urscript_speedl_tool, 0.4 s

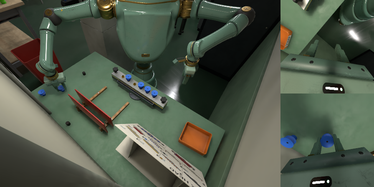R -524 771 586, -1 100 0, 93 1 37, 36. L 280 625 566, 0 100 0, 13 0 99, 56. Base. Camera 1657, 2 81 58, 100 -2 0

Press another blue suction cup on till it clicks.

speedl(in_tool([-0.010, 0.032, -0.188, 0.00, 0.00, 0.00]), a=5) # right
rq_move(194) # right
speedl(in_tool([0.000, 0.000, 0.000, 0.00, 0.00, 0.00]), a=5) # left
rq_move(126) # left
set_base([0.000, 0.000, 0.000])
